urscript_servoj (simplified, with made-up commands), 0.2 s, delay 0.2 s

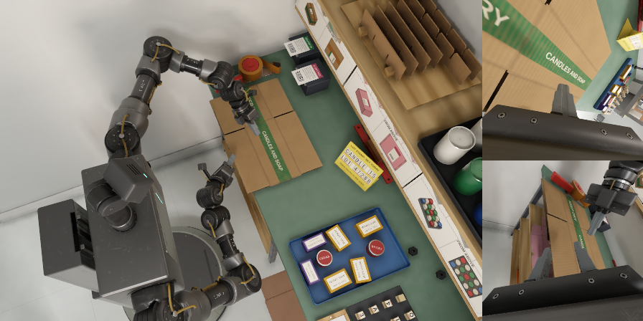R joints 39 -6 -92 100 15 -58 -23, 388 264 80, 52 73 -45, 61 5 79, 44. L joints 79 68 -95 103 -43 8 -25, 528 351 85, 30 -51 -81, 40 -70 59, 0. Torso joints 689. Base. Camera 285 -373 1535, 9 39 -91, 96 -29 -3
right: servoj([0.6874, -0.0971, -1.6032, 1.7501, 0.2656, -1.0084, -0.3998])
right: rq_move(154)
left: servoj([1.3755, 1.1794, -1.6625, 1.8047, -0.7479, 0.1358, -0.4352])
left: rq_move(255)
set_torso([0.689])
set_base([0.000, 0.000, 0.0000])

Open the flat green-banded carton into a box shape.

right: servoj([0.6756, -0.1011, -1.6021, 1.6818, 0.2518, -0.9442, -0.3884])
left: servoj([1.3237, 1.1555, -1.6749, 1.7608, -0.7059, 0.1316, -0.4671])
set_base([0.000, 0.000, -0.0001])
